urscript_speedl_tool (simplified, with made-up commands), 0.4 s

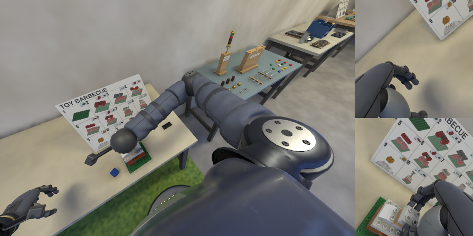R -231 514 227, 0 100 -1, -61 1 79, 29, tips 15 22 124, 24 66 125, 6 66 125, -10 43 56, -22 42 51. L -465 540 15, 0 100 0, 55 0 -83, 50, tips 15 -14 124, 24 -79 125, 6 -79 125, -10 -41 66, -21 -39 59. Base. Head -37 53. Camera 661, 0 80 60, 100 0 0

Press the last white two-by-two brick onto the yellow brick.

right: speedl(in_tool([0.000, -0.001, -0.024, 0.00, 0.00, 0.00]), a=5)
right: rq_move(128)
right: set_thumb([0.000, -0.026, 0.000])
right: set_index([0.000, 0.027, 0.003])
right: set_middle([0.000, 0.030, 0.003])
right: set_ring([0.000, -0.006, 0.016])
right: set_little([-0.001, 0.001, 0.007])
left: speedl(in_tool([0.000, 0.000, 0.000, 0.00, 0.00, 0.00]), a=5)
left: rq_move(123)
left: set_thumb([0.000, 0.000, 0.000])
left: set_index([0.000, 0.000, 0.000])
left: set_middle([0.000, 0.000, 0.000])
left: set_ring([0.000, 0.000, 0.000])
left: set_little([0.000, 0.000, 0.000])
set_base([0.000, 0.000, 0.000])
set_head([0.00, 0.00])
